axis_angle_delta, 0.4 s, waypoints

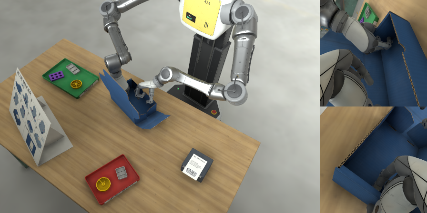R 577 -181 821, -4 -33 -94, 13 93 -33, 3, tips 17 34 121, 21 58 123, 7 48 68, -11 47 60. L 592 6 905, 48 12 -87, -25 97 0, 24, tips 15 -22 122, 17 -77 123, 6 -47 80, -11 -43 72. Base. Camera 1223 614 2052, -47 -36 -81, -65 76 4

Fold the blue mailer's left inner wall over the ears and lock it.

right position: -0.1 0.0 -0.3; rotation: -0.83 0.54 0.13 0.7; gripper: 0.0; thumb: 0.0 1.0 -0.2; index: 0.0 -1.0 -0.6; middle: 0.0 0.0 0.0; ring: 0.0 -0.1 0.1
left position: 2.2 5.6 -4.1; rotation: 0.49 -0.39 -0.78 21.6; gripper: 2.1; thumb: 0.0 -0.3 0.0; index: 0.0 0.2 0.0; middle: 0.1 0.0 0.0; ring: 0.0 0.0 -0.1
base: 0.0 0.0 0.0
